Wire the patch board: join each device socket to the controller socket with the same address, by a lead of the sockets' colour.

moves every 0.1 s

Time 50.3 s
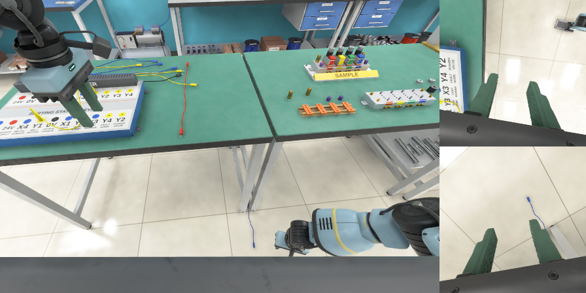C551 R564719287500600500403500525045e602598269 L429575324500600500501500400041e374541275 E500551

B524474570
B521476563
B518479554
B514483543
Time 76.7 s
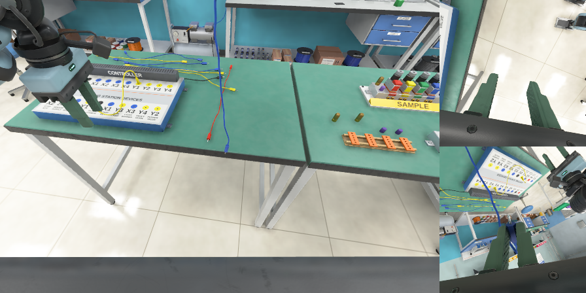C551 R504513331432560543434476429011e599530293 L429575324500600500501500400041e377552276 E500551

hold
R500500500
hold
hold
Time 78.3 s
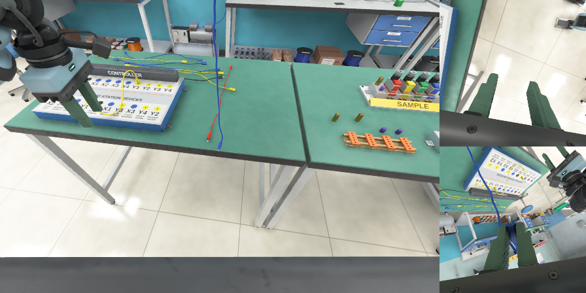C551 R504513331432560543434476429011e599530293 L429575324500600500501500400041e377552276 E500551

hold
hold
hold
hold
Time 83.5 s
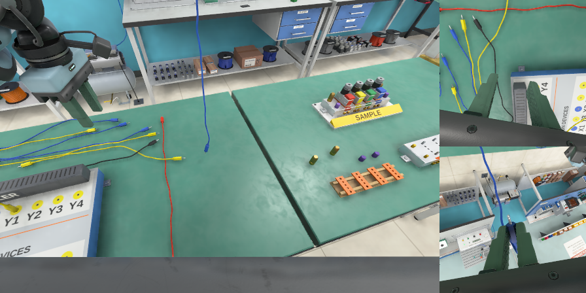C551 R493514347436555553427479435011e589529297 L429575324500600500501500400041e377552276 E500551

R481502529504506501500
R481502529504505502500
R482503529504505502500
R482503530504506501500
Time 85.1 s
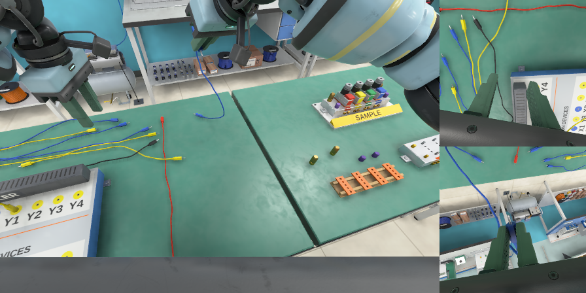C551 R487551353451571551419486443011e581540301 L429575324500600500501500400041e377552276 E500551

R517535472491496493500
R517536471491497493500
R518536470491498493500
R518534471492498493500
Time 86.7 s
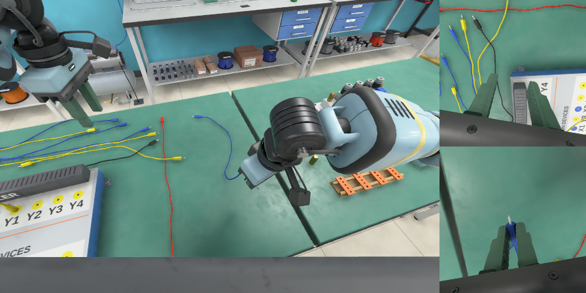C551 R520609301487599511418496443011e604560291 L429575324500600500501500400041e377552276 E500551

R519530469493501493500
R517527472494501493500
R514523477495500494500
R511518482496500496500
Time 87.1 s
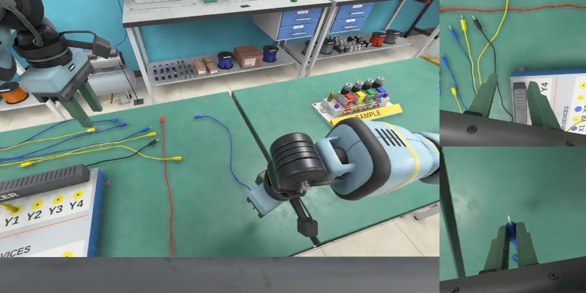C551 R527621290497600502417499444011e607566288 L429575324500600500501500400041e377552276 E500551

R508514487498500497500
R506512491499500498500
R505513492498500498500
R505514493
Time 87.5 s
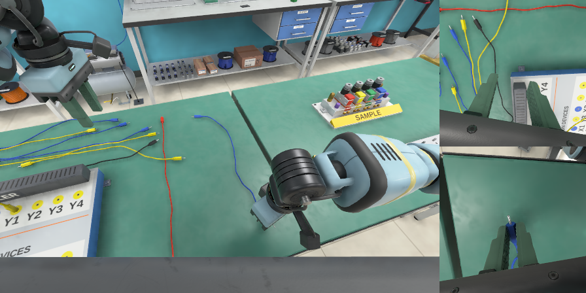C551 R530626286500600500417500444011e608569287 L429575324500600500501500400041e377552276 E500551

R504514494
R503513495
R502511496
R501507498
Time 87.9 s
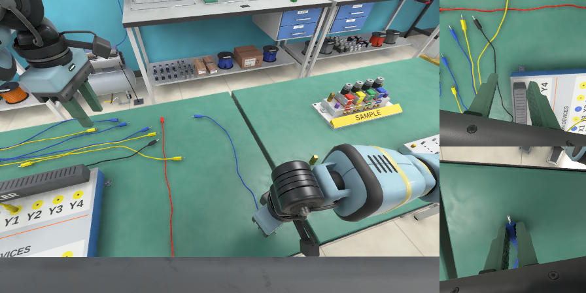C551 R531632284500600500417500444011e609572285 L429575324500600500501500400041e377552276 E500551

hold
hold
R500500500500500500513
hold
hold
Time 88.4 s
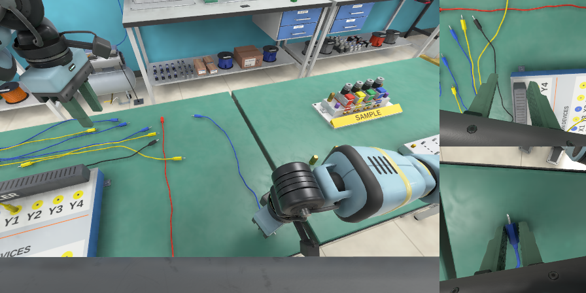C551 R531632284500600500417500444018e609572285 L429575324500600500501500400041e377552276 E500551

hold
R500496500 L500501501
R500490500 L500502502500500502500e501496501
R499484501500503499500 L500504504500500504500e502494502
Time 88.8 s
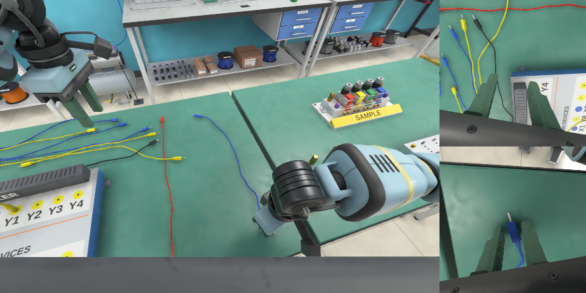C551 R531631284500600500417500444024e609571285 L429576324500600500501500400041e378552276 E500551

R497481502502508497500 L500505506500501505500e503493504
R495483502503512496500 L500507508500501505500e504494505
R494488502504516495500 L500506508501501505500e505495505
R494490503505518494500 L500504508501501505486e506494505
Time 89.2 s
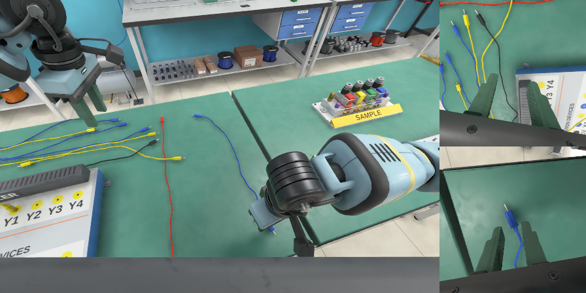C551 R530623284506600504409507460024e604569289 L429578327491600501499501400041e379549278 E500551

R494492502505518494500e478495514 L499505507500500505500e506494504
R494493502505517494500e477485516 L500505507500500505500e505494505
R494493502505517494500e476476517 L500505507500500504500e505494505
R493493502505518494500e475472516 L500504507501501504500e505493504
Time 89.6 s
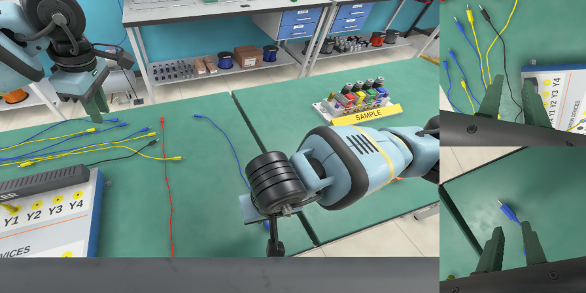C551 R527619285517598509403518486024e594563296 L429580330484599501499500400027e382546280 E500551

R493494502504518494500e475474513 L500505507501501505500e505494504
R494494502504518494500e475477511 L500504507500501505500e506494505
R494494502505518494500e475479509 L500504507500500504500e506494504
R494494501505518494500e475479508 L500504506500500504500e506494503
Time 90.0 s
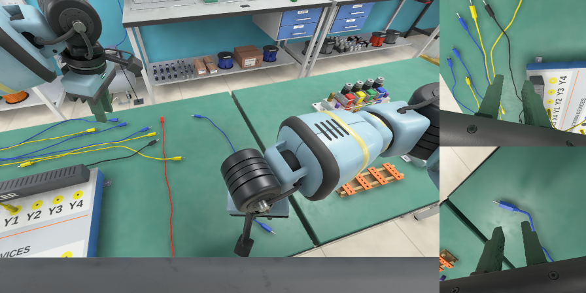C551 R524617286528595510405527514024e582553301 L429582333477597501498501400027e384544282 E500551

R494493501505518494500e475478506 L500504506501501504500e506493504
R494494501505518494500e475479505 L500505507501501504500e506494504
R493493502505517494500e475478503 L500504507500500504500e507494505
R493494501505517494500e478485502 L500504506500500505500e508494505
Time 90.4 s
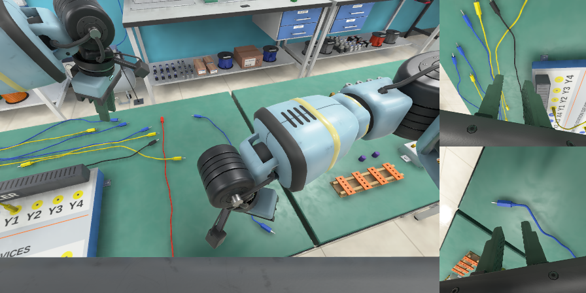C551 R521614287539592509415533541024e572543303 L429584336471596502497501400027e387541284 E500551

R493494501505518494500e480490501 L500504506500501505500e508494505
R494494500504518494500e479484500 L500504507501501504500e507494504
R494493501505518494500e480484499 L500504507501500504500e508494505
R493494500505518494500e483492499 L500504507500500504500e508494505
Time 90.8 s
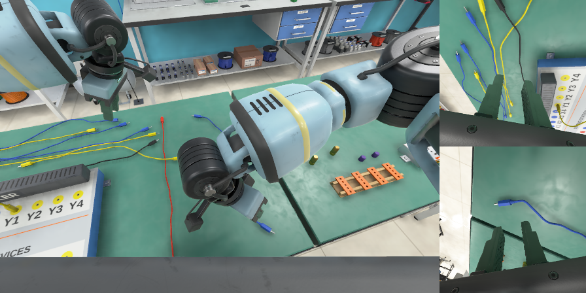C551 R519611287549587503433536565024e562537303 L429586339465593503496501400027e390539286 E500551

R493494500505517494500e484494499 L500504507500501504500e509494505
R493494500505517494500e482487497 L501504507500501505500e509494505
R493494500505516495500e483485497 L500504506501500504500e508494504
R495495500504514496500e488492498 L500504505500500503500e507495503
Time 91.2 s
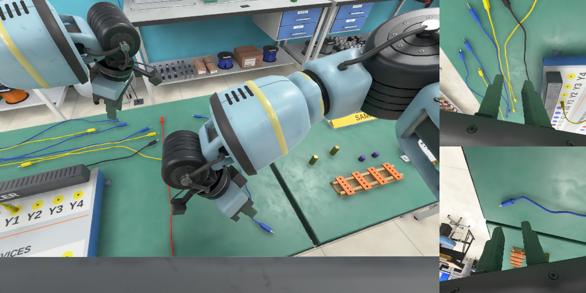C551 R516609287556583497452535581024e555533301 L429588342459591503496501400027e394536289 E500551

R496497500502510497500e493497499 L500502503500501502500e505494502
R498498501501505498500e496499499 L500500502e503495501
L500501501500500501500
hold
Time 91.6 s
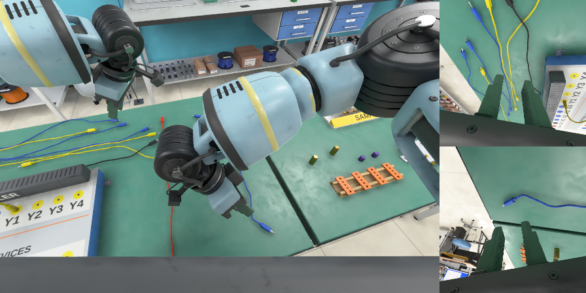C551 R514608287558581493464534587024e553532301 L428589344456590503495501400027e396534289 E500551

hold
hold
L500499500 B501500496
B502500483
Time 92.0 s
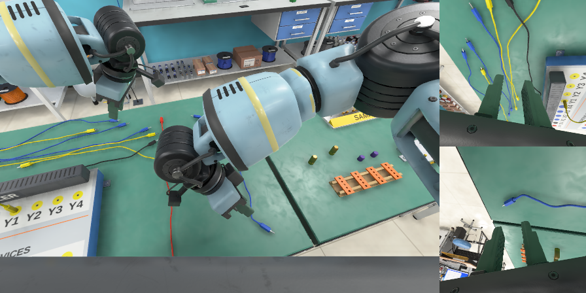C551 R514608287558581493464534587024e552532302 L429589344456590503495501400027e395535289 E500551

B504500465
B507500450
B509500441
B509500438
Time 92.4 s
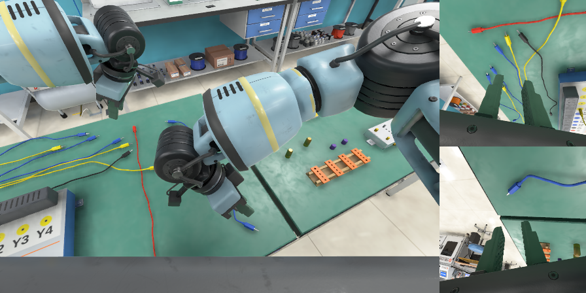C551 R514608287558581493464534587024e550532302 L429589343456590503495501400027e394534286 E500551

B508500441
B506500451
B504500466
B502500484
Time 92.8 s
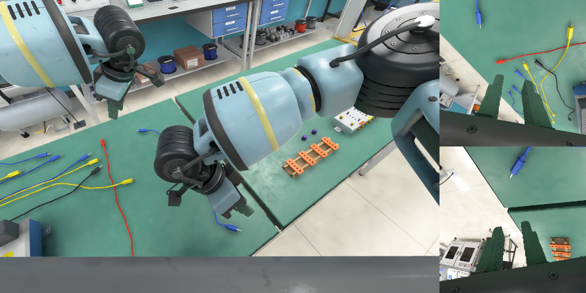C551 R514608287558581493464534587024e552532301 L428589343456590503495501400027e395534288 E500551

hold
hold
hold
hold
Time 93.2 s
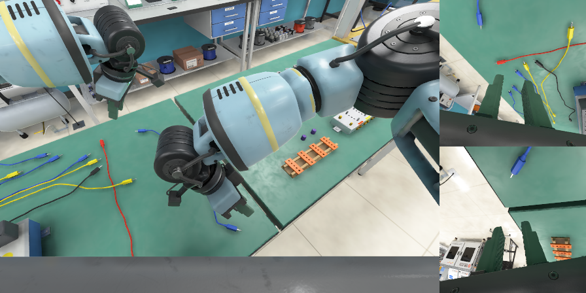C551 R514608287558581493464534587024e553532301 L429589344456590503495501400027e396535289 E500551

hold
R499500500501502499500 L500500503500500501500
R496500499502505499500 L500500507500501502500e508493503
R494500499504510498500 L501501513500502504500e515490506
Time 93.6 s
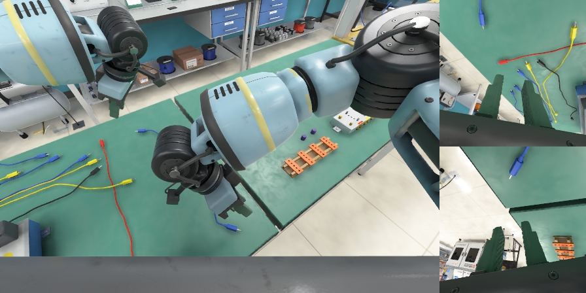C551 R513608287559580491469532589024e552532301 L428589346454589503494501400027e397534290 E500551

R492500499506513497500 L501500519501502506500
R490501499507515496500 L502502522501502508500
R489500498507517496500 L501501523501502508500
R489501498508517496500 L501502524501503508500
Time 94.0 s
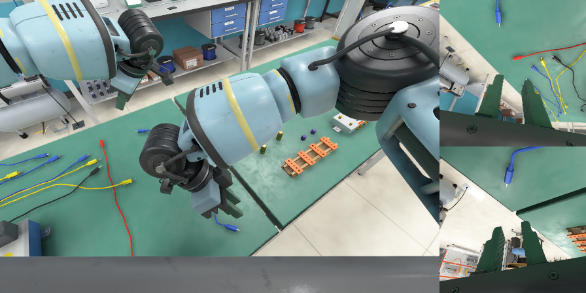C551 R509608286560578485493524597024e547533300 L429590355445583506491501400027e407533294 E500551

R489501498508517495500 L502503523501503508500
R490504498507517495500 L502509522501503508500
R491508498507517496500 L501516520501502508500
R492513498507516497500 L501527517501502508500
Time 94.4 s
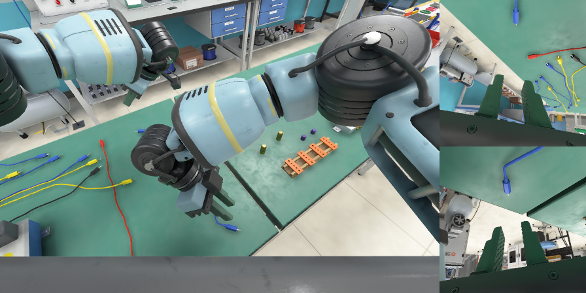C551 R505610285561576478519512597024e541535299 L430595365435576508488500401027e418537299 E500551

R493516499507514497500 L502535513501503507500
R496519499505511497500 L501541507501502506500
R498521498504509498500 L500544503501502504500
R500521499504508498500 L500543501501502503500
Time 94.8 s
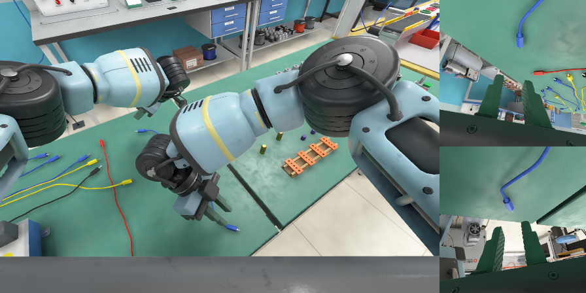C551 R503619284560576474536504593024e538540299 L430613367430571511485500401027e426548301 E500551

R500519499503507498500 L500540501500501503500
R500514500502505499500 L501530500500501502500
R500509500 L500520500
R500504500501501500500 L500509500501500501500
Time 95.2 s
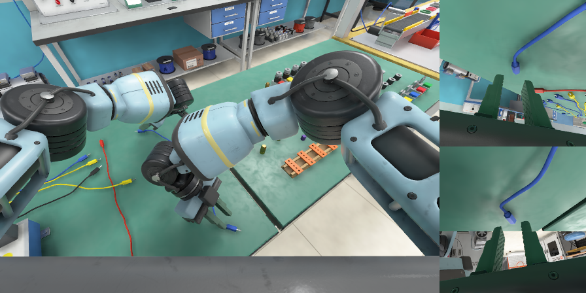C551 R503624284560575472541501591024e537544299 L430625367428569512484500401027e431557301 E500551

hold
L500500500
hold
hold
R501501499 L499501500500503500500
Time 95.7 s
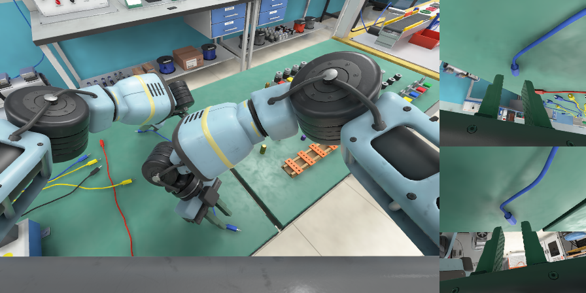C551 R503624284560576473542500591024e537544299 L430625367428568512484500401027e431558301 E500551

R502503498 L497502501499505500500
R504505496 L494504501499508500500
R505507495e501500500 L493507501500511500500
R505508496 L493509501500509500500
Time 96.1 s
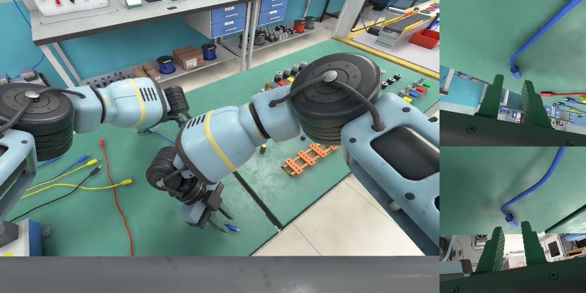C551 R505627283560576473542500591024e538545299 L427628368430568522470500404027e425556300 E500551

R504509497 L495510501500505499500
R503510498 L497510501
R502508499e503510501 L498508501500501500500
R501505500e503508501 L499505501
